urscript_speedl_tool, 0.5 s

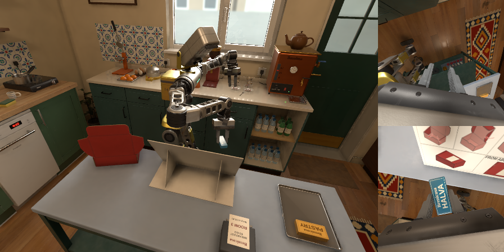R 198 609 805, 3 97 -24, -99 -1 -14, 36. L 336 476 1310, 13 98 -18, 70 -22 -68, 36. Base. Camera 800, 1 54 84, 100 -3 0

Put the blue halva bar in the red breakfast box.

speedl(in_tool([0.000, 0.000, 0.000, 0.00, 0.00, 0.00]), a=5) # right
rq_move(179) # right
speedl(in_tool([0.000, 0.000, 0.000, 0.00, 0.00, 0.00]), a=5) # left
rq_move(171) # left
set_base([-0.322, 0.000, 0.007])
